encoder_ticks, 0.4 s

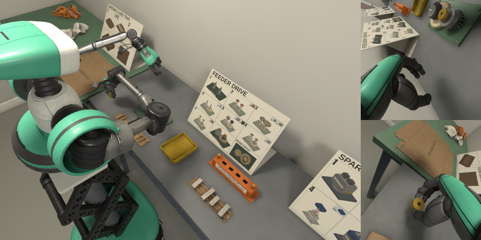R joints 70 -5 -87 87 66 -56 0, 299 270 87, 2 0 -100, -2 100 0, 21, tips 15 27 124, 24 64 125, 5 63 124, -10 40 57, -21 41 52. L joints 59 51 -49 85 95 -72 -87, 563 229 143, 43 0 -90, 16 98 8, 44, tips 15 -17 124, 24 -76 125, 7 -76 125, -10 -40 66, -22 -39 60. Torso joints 320. Base. Camera -29 -687 938, 43 51 -75, 76 -65 0
2849,1987,1059,3039,2801,1406,2045,21,15,27,124,24,64,125,5,63,124,-10,40,57,-21,41,52,2717,2630,1494,3014,3133,1231,1061,44,15,-17,124,24,-76,125,7,-76,125,-10,-40,66,-22,-39,60,320,0,0,2048

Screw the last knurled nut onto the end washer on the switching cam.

2870,2173,1098,3142,2931,1386,1892,6,18,54,115,21,49,120,5,52,120,-10,42,56,-21,41,51,2718,2631,1495,3015,3134,1231,1062,43,16,-17,124,24,-76,125,6,-76,125,-10,-40,65,-21,-39,60,319,0,0,2048
